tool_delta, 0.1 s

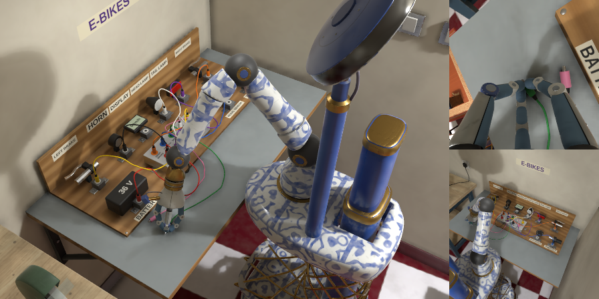R -203 1366 968, -19 90 -40, -2 40 91, 4, tips 0 -7 143, 10 4 145, -12 0 145. Base. Camera 1387, -1 72 69, 100 1 0

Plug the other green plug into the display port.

R500500500500500500519t500489503i508506502m495510503
